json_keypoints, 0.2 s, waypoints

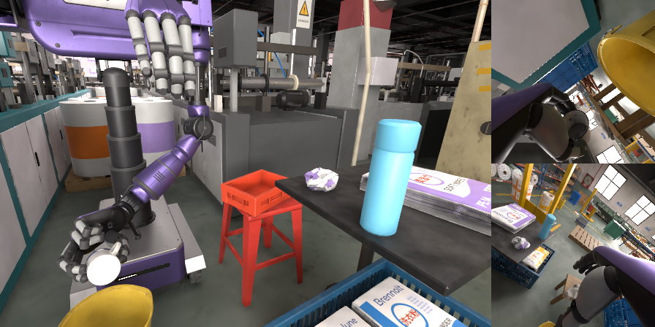R 650 129 983, 0 0 -100, 100 0 0, 168, tips 26 -18 216, 37 182 218, 7 183 219, -22 184 213, -49 181 180. L 593 -109 476, 98 18 0, -18 98 0, 73, tips 26 -30 218, 42 -129 219, 11 -130 219, -18 -75 98, -39 -73 89. Camera 1311 -7 993, -84 44 -31, 45 89 2
{"right": {"points": [650.3, 128.6, 1103.4, 556.3, 128.8, 983.4, 744.3, 128.7, 983.4], "thumb": [26.1, -18.5, 216.2], "index": [36.9, 182.3, 218.3], "middle": [6.9, 183.1, 219.3], "ring": [-21.9, 183.8, 212.8], "little": [-49.1, 180.7, 180.0]}, "left": {"points": [475.2, -130.4, 476.4, 585.2, -63.7, 476.1, 601.5, -155.2, 476.4], "thumb": [26.0, -30.5, 217.7], "index": [42.1, -129.5, 219.4], "middle": [11.1, -129.6, 219.5], "ring": [-17.9, -75.3, 98.0], "little": [-39.0, -73.0, 89.0]}}

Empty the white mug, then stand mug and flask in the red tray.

{"right": {"points": [650.2, 128.7, 1103.4, 556.3, 128.9, 983.4, 744.3, 128.8, 983.5]}, "left": {"points": [477.8, -129.5, 482.3, 588.9, -70.1, 476.5, 602.6, -146.9, 476.2], "thumb": [26.5, -50.5, 214.7], "index": [40.3, -119.5, 217.7], "middle": [10.9, -119.2, 216.9], "ring": [-17.5, -75.1, 98.3], "little": [-37.9, -72.3, 89.2]}}
